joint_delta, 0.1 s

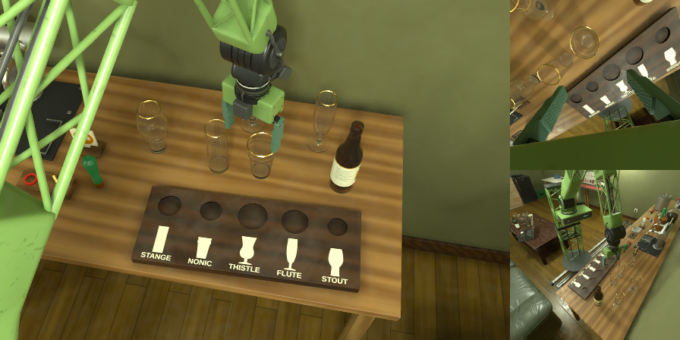R joints 2 46 110 0 25 4, 819 -26 225, -1 0 -100, -9 -100 0, 104. Torso joints 816. Camera 246 -319 1049, 50 25 -83, 46 -89 1

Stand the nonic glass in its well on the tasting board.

R498541450499505501500
